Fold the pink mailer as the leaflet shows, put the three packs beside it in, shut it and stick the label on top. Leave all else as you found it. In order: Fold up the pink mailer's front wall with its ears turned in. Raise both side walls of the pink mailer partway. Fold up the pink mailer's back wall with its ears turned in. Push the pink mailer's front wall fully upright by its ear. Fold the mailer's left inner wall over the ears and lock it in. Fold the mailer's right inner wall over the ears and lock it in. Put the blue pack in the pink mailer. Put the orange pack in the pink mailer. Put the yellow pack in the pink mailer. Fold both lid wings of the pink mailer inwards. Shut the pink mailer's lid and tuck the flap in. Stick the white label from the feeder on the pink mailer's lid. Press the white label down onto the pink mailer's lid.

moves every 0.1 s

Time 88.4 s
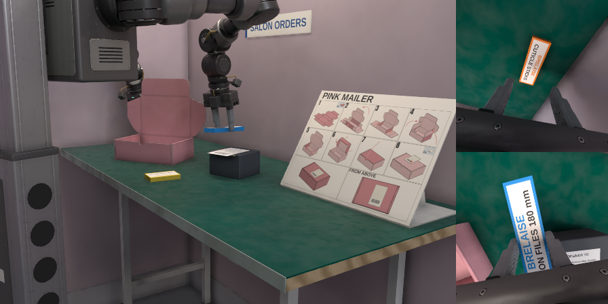C511 R495555639511598514588496453043e520459588 L411562749519597517434500575060e354473699

R450494484495454504500
R447497504496454505500e483494517
R447499519498455505500e475495524
R448499526501454504500
R450500528503455504500
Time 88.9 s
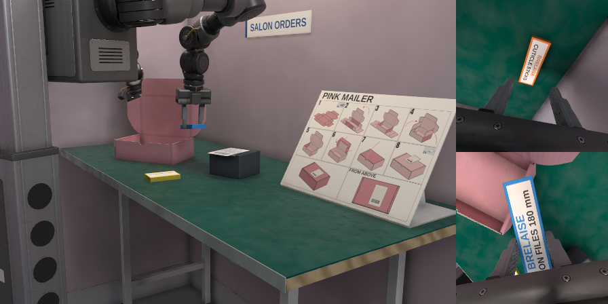C511 R467553645493599512593502537043e511456596 L411563749519597517434500575060e354473699

R450500528504455505500
R450500528506455505500
R450500528507456505500
R451504528506467503500
R453509527504480502500
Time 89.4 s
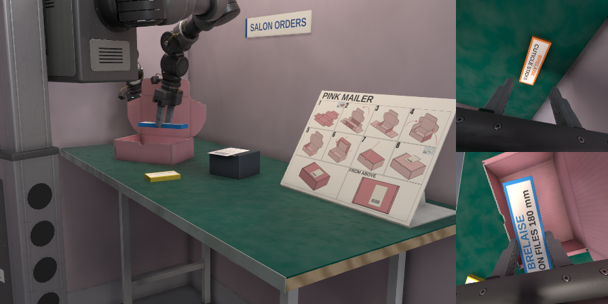C511 R439555660477597510544501590043e493458609 L411562749519597517434500575060e354473699

R466525519502491501500
R482543510
R494555503
R499557501e489549500
R501543500
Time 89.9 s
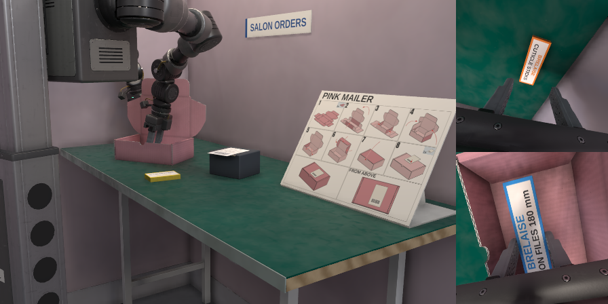C511 R431579665476596510540501592043e479477614 L411562749519597517434500575060e354473699

R501526498
R501510499
hold
R501500499
hold
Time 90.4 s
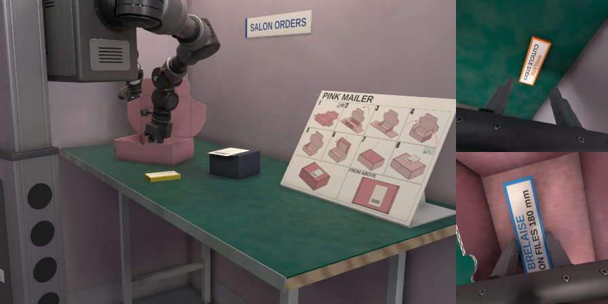C511 R432584665476597511540500592043e478483614 L411562749519597517434500575060e354473699

hold
hold
L501517500501505499500
L503536500501510499497
L503544500500507500500
L503541501
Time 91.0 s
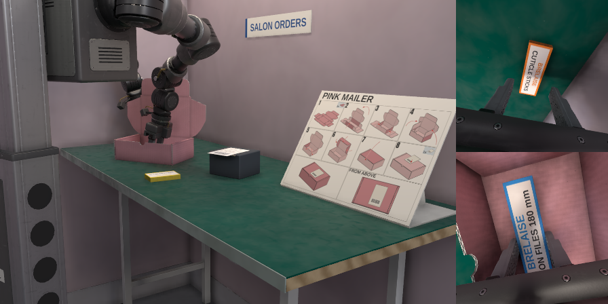C511 R432584664476597511540500592043e478483614 L412575749521597515441500580057e358481698

L502530501500501500497
L502517500
L501507500501500500497
hold
L500501501500499500497
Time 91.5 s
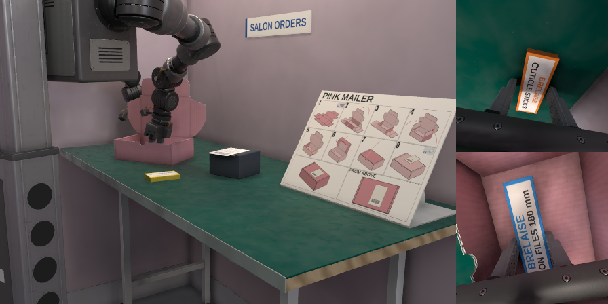C511 R432584664476597511540500592043e478483614 L412584749521597516441500581051e363488696

L500500500
R500500500 L500500499500500500497
L500499500
L500499500500500500497
hold
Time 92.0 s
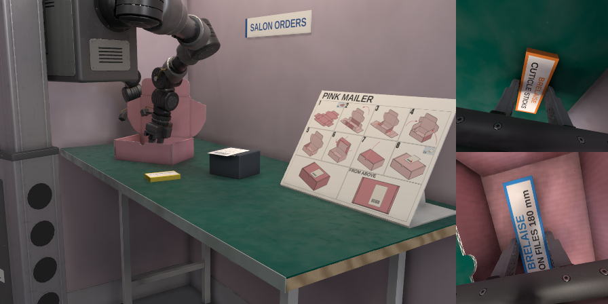C511 R432584665476597511540500592043e478483614 L412584749521597515441500581042e363488695

L500500500500500500497
hold
L500500500500500500497
hold
R500500500500500500517 L500499500500500500497
L499486499
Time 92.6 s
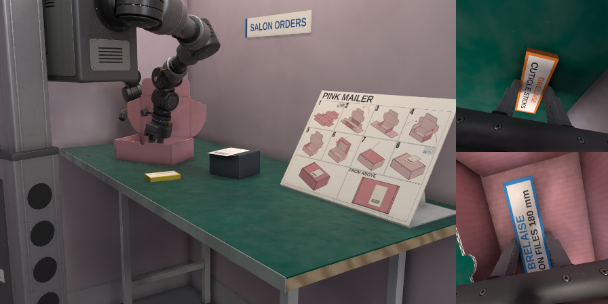C511 R432584665476597511540500592048e478483614 L412584749521597515441500581039e363488695

R500499500 L497467498500500500497e481473507
R499480498 L496455497e478467508
R498455495 L495454495e480467506
R500443490500496500500 L495454494
R502443483500490499500 L493455493500501500500
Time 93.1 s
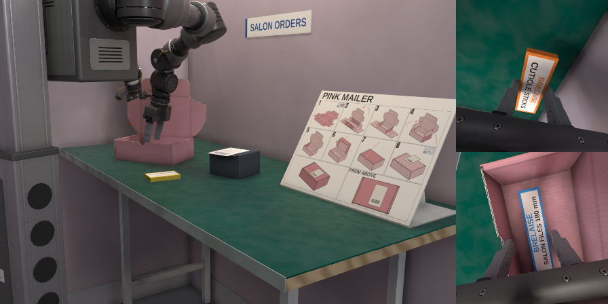C511 R432565662476597510536499593060e483471614 L410560747521596516441500581039e352472699

R508459468500485499500 L491456491502513503500
R514482451499481499505 L488458488504530508500
R518498441499478499500 L487458486506541511500
R520504438499477500507 L487458485506545512500e490461496
R519506438499477500500 L486459484506545512500
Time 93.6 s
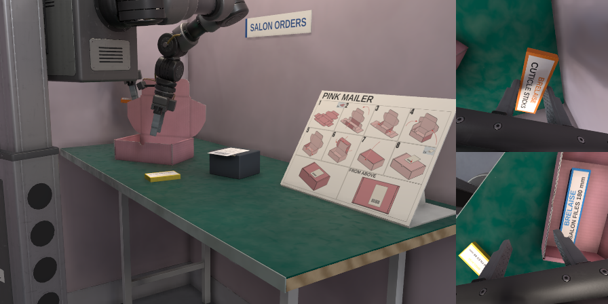C511 R440558634476597501500499600069e499458606 L403537740515598514501486599039e344454699

R519506438499477500505 L485459484506546512500
R518506438499478501500 L484463481505546512500
R518506438498478501504 L482469476503546511500
R519506439498480501500 L483484469501545511500e487479493
R519506440499483501500 L484502463501546512500e490486495
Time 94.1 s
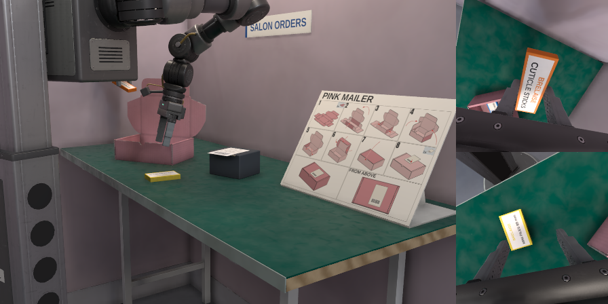C511 R450561601477597490461500592078e513458595 L394523727505599512578488562039e337439695

R512504458499490501500 L486515461501545511500e492494497
R505501483499496501500 L486520461501545511500
R501500498 L486521463499545511500
L486521463497546511500
L487521462496545510500
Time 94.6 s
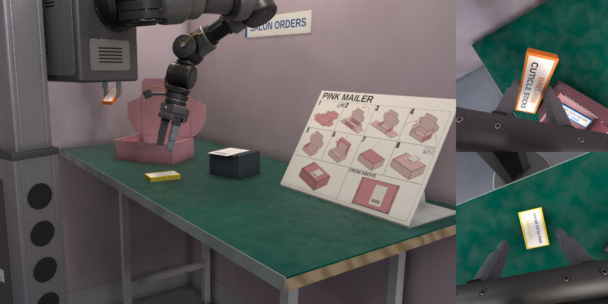C511 R452562594476596488455500590078e518460590 L386534706495599511598507480039e335438694

L487521460496546510500e509503502
L487520461496545510500e514502502
L487520461496545510500
L494520462494544510500
L502520463492545510500
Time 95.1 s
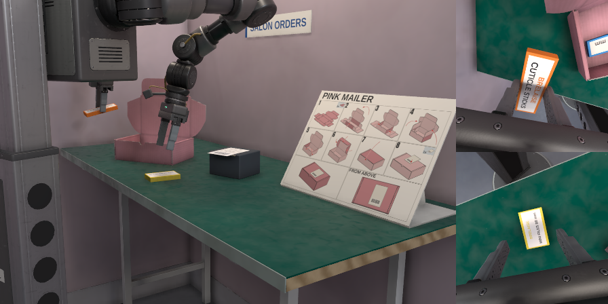C511 R452562594476596488456500590078e518460591 L381545685486598511546516413039e343441696

R500500500 L517517469491545510500e550508500
L532513477491545510500e560506496
L541509483491544510500e562505491
L544508486491543509500e559505487
L544508487493531507500
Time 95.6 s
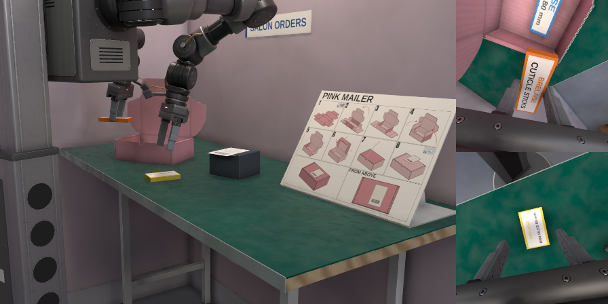C511 R452562594476596488456500590078e518460591 L400551674476597511465502406039e374445693

L544507488497514503500
L543507488
L542507488
L542509488
L542513488
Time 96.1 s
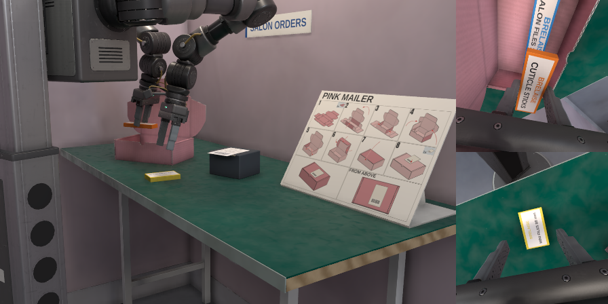C511 R452562594476596488456500590078e518460591 L423556667475596511460500409039e397450684

L534522490
L523533493
L511541497e515530492
L503545500e511533494
L500536500
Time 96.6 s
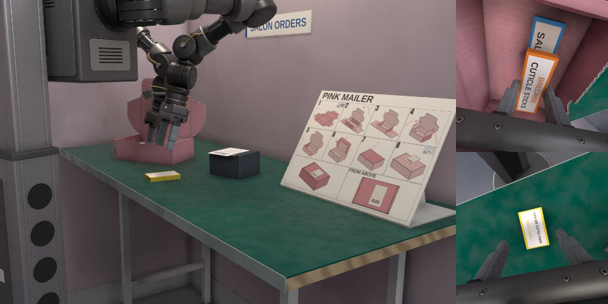C511 R452562594476596488456500590078e518460591 L432576665475596510460500409039e409465677

L500523500
L500510500
hold
hold
hold
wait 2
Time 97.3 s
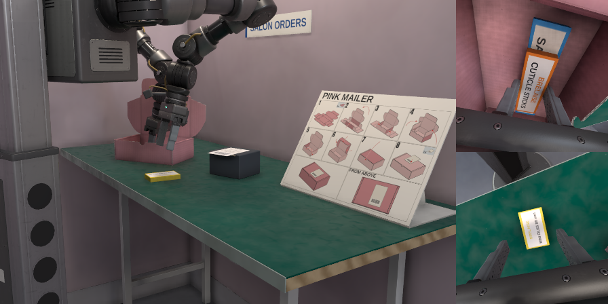C511 R452562594476596488456500590078e518460591 L432580665476596511460500409039e409470676

L499499500
hold
hold
R498518500500500499500
R497536500500499499497
R496543499
